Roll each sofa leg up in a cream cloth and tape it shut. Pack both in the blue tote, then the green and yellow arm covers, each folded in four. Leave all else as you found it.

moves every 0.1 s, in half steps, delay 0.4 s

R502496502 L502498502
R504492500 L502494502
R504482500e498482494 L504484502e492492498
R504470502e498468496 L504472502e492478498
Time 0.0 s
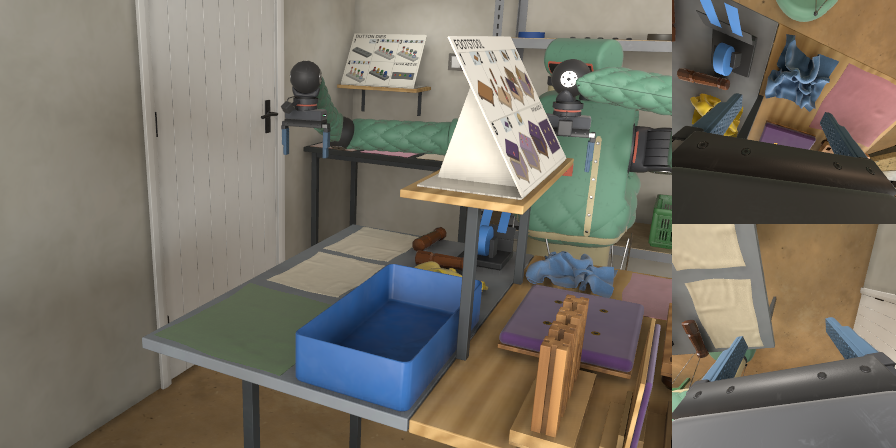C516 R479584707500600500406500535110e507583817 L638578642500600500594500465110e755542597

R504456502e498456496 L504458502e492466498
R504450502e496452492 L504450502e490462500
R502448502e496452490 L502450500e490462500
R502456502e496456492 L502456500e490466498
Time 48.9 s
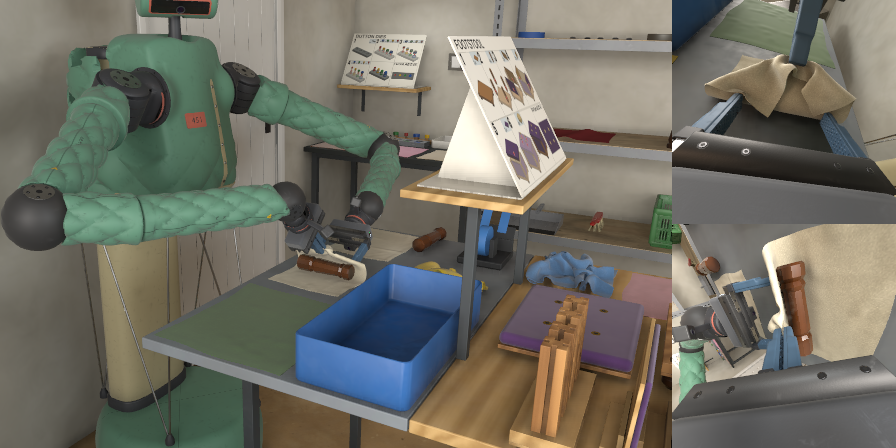C516 R492627628535571561465570438002e367578527 L498638637455545423414500550110e539593803

L494478500494500504500
L494474498492500504500
L494474494492500504500
L492476490490500504500
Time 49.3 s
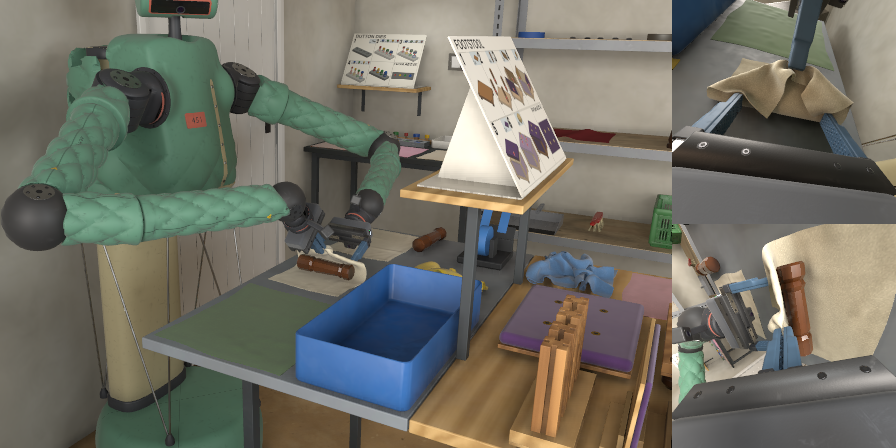C516 R492627628535571561465570438002e367578527 L498637636455545423414500550110e540593802

L490482488492500506500
R498500500 L488486484492500504500
R498502498 L486488480492500504500
R496502498 L484496480492500504500e492528478
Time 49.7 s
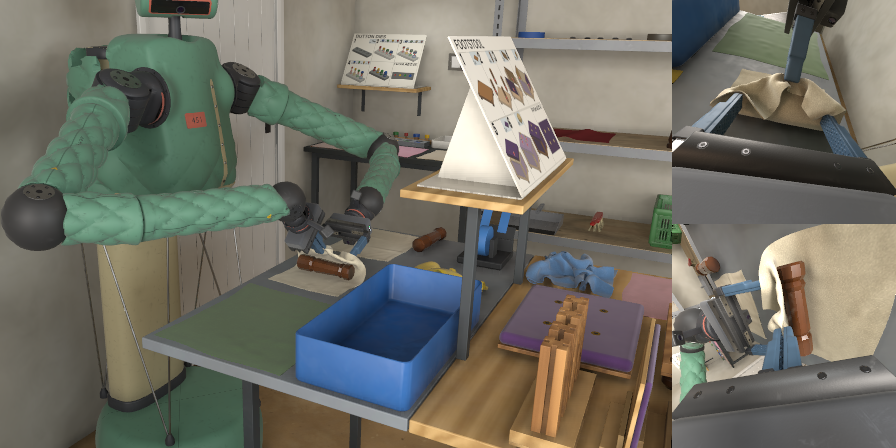C516 R492627628535571561465570438002e367578527 L497632635454540421414500550110e539594803

R496502498 L482498478492500506500
R496504498 L482500476492500506500
R496504498 L482504474492498504500
R496504498 L484506476494498502500
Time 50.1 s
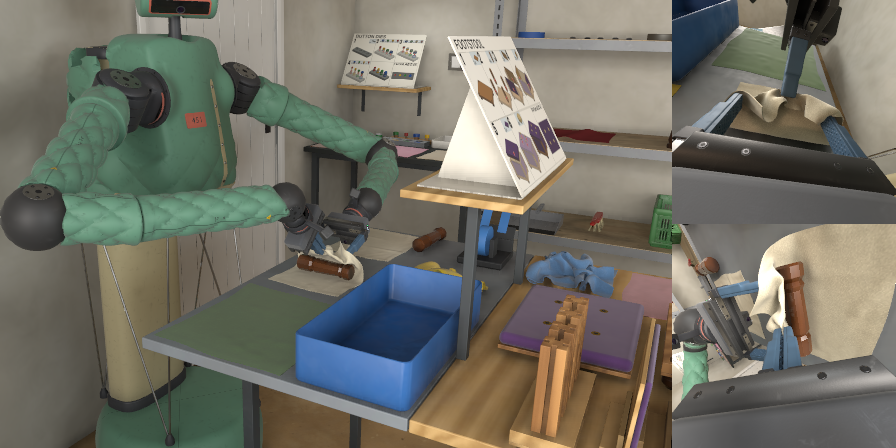C516 R492628628535571561465570438002e367579527 L495629631453533419414500550110e537599801

R496504498 L484504478
R496502498 L484506480
R498500498 L488504484
R498500500 L492500490
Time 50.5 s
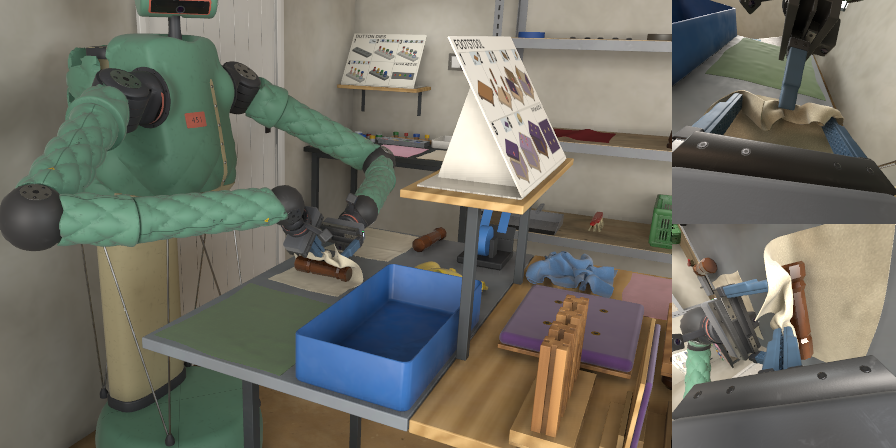C516 R491629627535571561465571438002e366578527 L491630626452527417413500550110e535605796

hold
hold
hold
hold
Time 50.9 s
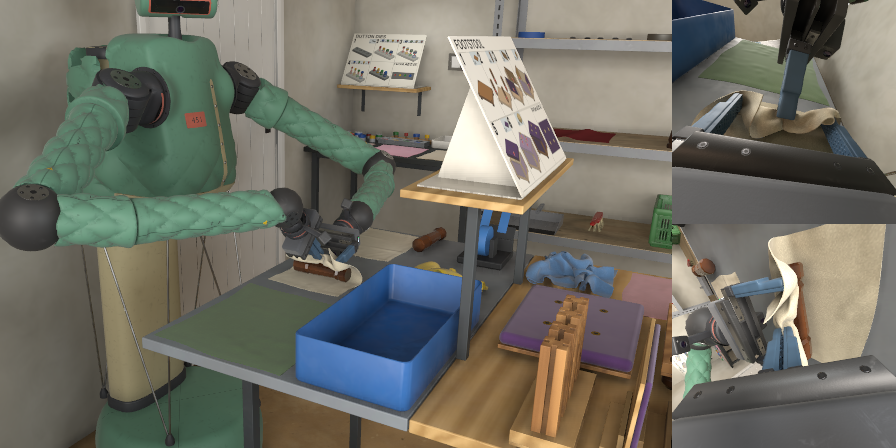C516 R491630626535571561465571438002e365578527 L488632621452526416413500550110e535607791

hold
L498502502
L498506502
R494498496
R490500488
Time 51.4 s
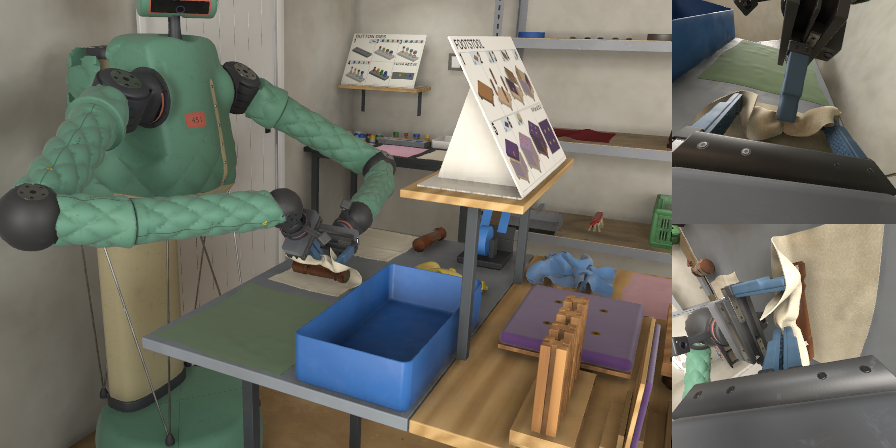C516 R491630626535571561465570438002e365579527 L488632620452526416413500550110e536607790

R486504482
R486508478
R488514480
R490518486
